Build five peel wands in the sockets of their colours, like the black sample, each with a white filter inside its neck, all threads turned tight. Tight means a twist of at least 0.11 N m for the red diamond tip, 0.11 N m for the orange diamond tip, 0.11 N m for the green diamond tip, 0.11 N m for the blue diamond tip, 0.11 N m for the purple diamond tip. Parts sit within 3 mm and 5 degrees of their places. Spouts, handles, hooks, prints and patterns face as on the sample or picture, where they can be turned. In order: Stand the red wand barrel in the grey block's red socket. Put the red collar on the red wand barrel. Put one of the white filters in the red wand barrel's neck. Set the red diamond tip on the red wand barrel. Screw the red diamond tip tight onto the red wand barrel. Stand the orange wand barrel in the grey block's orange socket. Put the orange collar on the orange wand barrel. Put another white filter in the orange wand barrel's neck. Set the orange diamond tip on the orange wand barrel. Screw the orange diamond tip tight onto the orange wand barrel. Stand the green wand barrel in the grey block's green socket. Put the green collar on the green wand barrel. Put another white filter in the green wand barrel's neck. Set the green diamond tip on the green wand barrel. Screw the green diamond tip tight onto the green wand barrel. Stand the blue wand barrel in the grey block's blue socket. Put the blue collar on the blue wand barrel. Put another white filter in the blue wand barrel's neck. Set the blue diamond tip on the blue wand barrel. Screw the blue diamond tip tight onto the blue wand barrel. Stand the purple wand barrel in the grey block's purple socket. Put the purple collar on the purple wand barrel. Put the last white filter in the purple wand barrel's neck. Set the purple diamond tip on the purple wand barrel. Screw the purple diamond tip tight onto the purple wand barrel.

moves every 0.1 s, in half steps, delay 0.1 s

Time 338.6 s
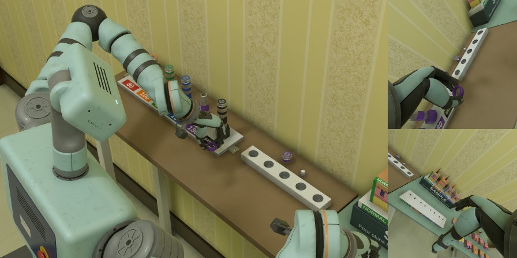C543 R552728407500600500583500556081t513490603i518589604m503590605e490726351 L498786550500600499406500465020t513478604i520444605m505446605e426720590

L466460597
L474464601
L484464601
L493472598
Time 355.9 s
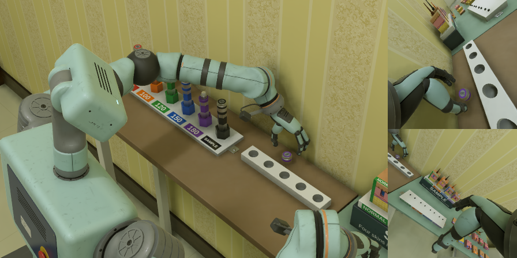C543 R552728407500600500583500556081t513490603i518589604m503590605e490726351 L548797553499600500410499544052t513493605i520428605m506428605e457743574

hold
L497504500500500497500t500494500i500505500m500506500
L496518499t500489500i500511500m500511500
L494528498t500488500i500511500m500512500
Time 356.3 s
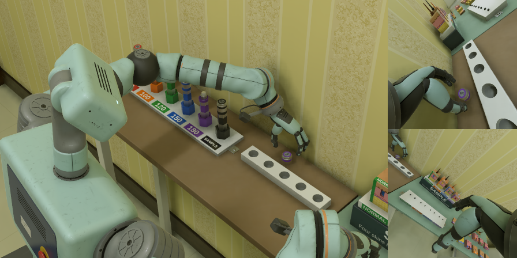C543 R552728407500600500583500556081t513490603i518589604m503590605e490726351 L548798553500600500410500544048t513491605i520431606m506431605e456743574

L496530499t500489500i500512500m500512500
L497526500t500490500i500511500m500511500
L496518499t500491500i500506500m500505500
L496510499t500499500i500502500
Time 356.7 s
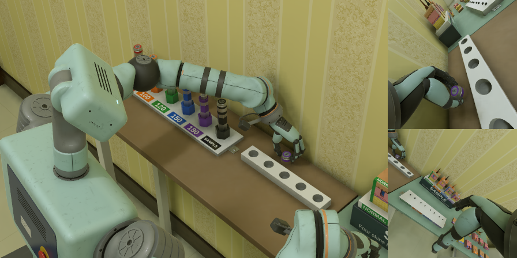C543 R552728407500600500583500556081t513490603i518589604m503590605e490726351 L548805553500600500410500544022t513479605i520444606m506445605e456747573

Lt501497499i500503499m500501499
Lt501493497i499505498m500504498
Lt501491497
Lt501490498i499506499m500505499
hold
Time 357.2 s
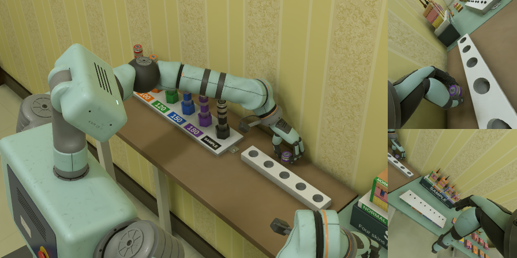C543 R552728407500600500583500556081t513490603i518589604m503590605e490726351 L548806552501600500410500544020t513478604i520445606m506445605e456748573

hold
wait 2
L497492500
L496482502e503488500
L496468502500506500500e502480501
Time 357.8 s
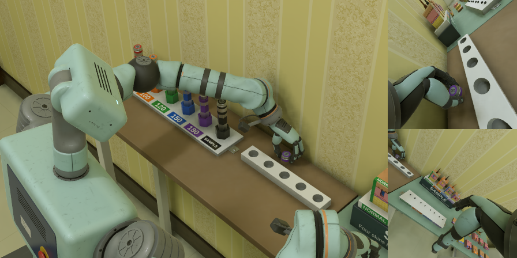C543 R552728407500600500583500556081t513490603i518589604m503590605e490726351 L548805553500600500410500544020t513478605i520445606m506445605e456748573

L493452502498510499500
L483434509498514499500
L471418518500518500500
L451418531500522500500
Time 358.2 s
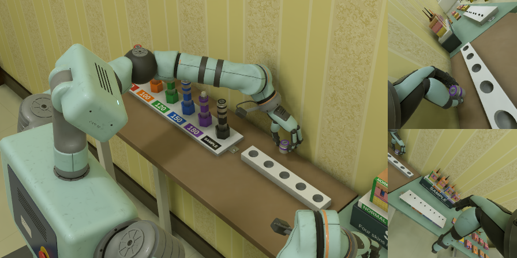C543 R552728407500600500583500556081t513490603i518589604m503590605e490726351 L546794554501600500414501551020t513478605i520445606m506445605e455743575

L437426543500522500500
L428436551500522500500
L422442554499522502500
L419450557499520502500e440478532
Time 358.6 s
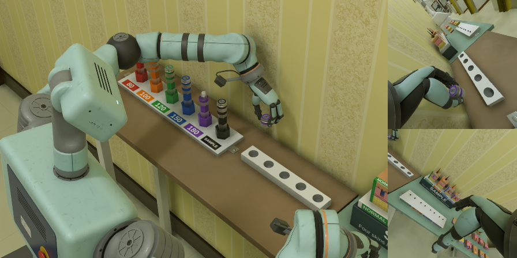C543 R552728407500600500583500556081t513490603i518589604m503590605e490726351 L533779564502600500424501565020t513478605i520445606m506445605e445737584

L418456558499520502500e441478528
L415458559499522502500
L415464559499522502500
L414468560499522502500
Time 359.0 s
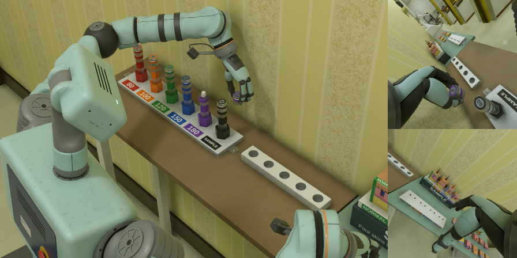C543 R552728407500600500583500556081t513490603i518589604m503590605e490726351 L515770576501600500435501576020t513478605i520445606m506445605e431733590

L414476560500520503500
L423488552502520501500
L437500543500520500500
L458514529499518502500
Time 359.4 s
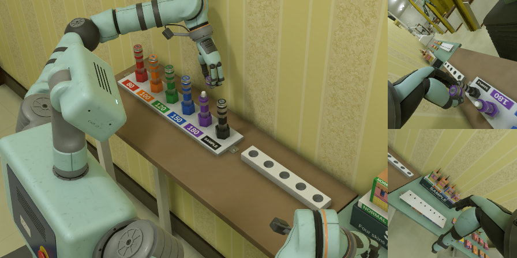C543 R552728407500600500583500556081t513490603i518589604m503590605e490726351 L499766588501600500447501585020t513478605i520445606m506445605e419731594

L478524516499514502500
L491522506502510501500
L496516499502506501500
hold
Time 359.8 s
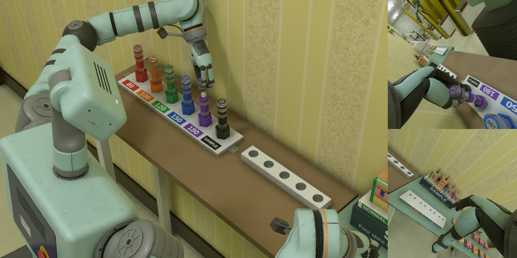C543 R552728408500600500583500556081t513490603i518589604m503590605e490726351 L495771591501600500456501590020t513478605i520445606m506445605e417733594

hold
L497496500
hold
hold
L498490499
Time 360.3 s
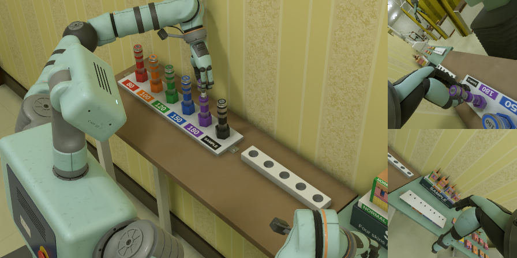C543 R552728407500600500583500556081t513490603i518589604m503590605e490726351 L494772591500600500456500590020t513478605i520445606m506445605e417734594

L498484499
L498482499
L496484499
L496488499
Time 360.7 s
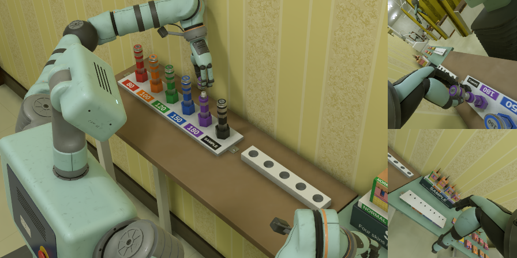C543 R552728407500600500583500556081t513490603i518589604m503590605e490726351 L495769591501600500456500590020t513478605i520445606m506445605e417733594

hold
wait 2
L498496499
hold
L498496499
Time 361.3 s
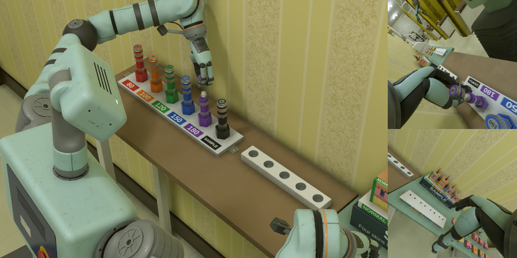C543 R552728407500600500583500556081t513490603i518589604m503590605e490726351 L494768591500600500456500590020t513478605i520445606m506445605e417732594

hold
L498498499
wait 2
L498506499
L498518499500498500500e500504500
L500522500500496500500
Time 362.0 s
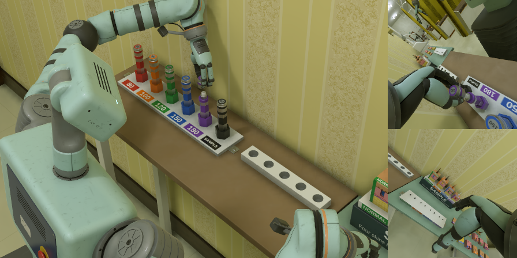C543 R552728407500600500583500556081t513490603i518589604m503590605e490726351 L495769591500600500456500590020t513478605i520445606m506445605e417733594

L500522500
L498518499
L497514500
L498514499
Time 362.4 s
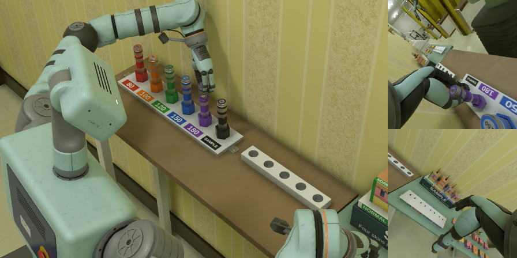C543 R552728407500600500583500556081t513490603i518589604m503590605e490726351 L495774591500600500455500589020t513478605i520445606m506445605e417735594

L498514499
L497508500
L497502500
hold
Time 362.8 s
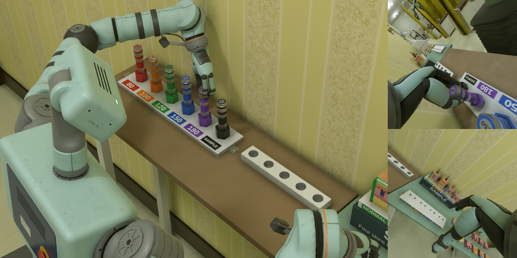C543 R552728407500600500583500556081t513490603i518589604m503590605e490726351 L495778591500600500455500589020t513478605i520445606m506445605e417736595

L497498498
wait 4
L497498500
hold
L497498500
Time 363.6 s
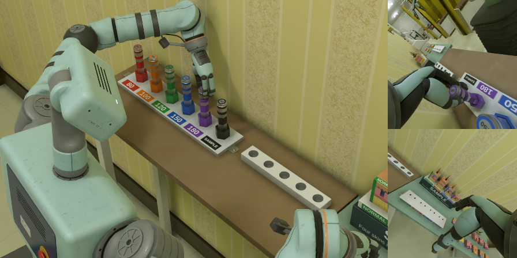C543 R552728407500600500583500556081t513490603i518589604m503590605e490726351 L495778591500600500455500589020t513478605i520445606m506445605e417736595

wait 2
L497500500500496500500t501495499i500503499m500502499
L496500502500494500500t500499500i500501500m500501500
L494498501500492500500t500501500i500499500m500499500
L494500501500484500500t500502500i500498500m500498500
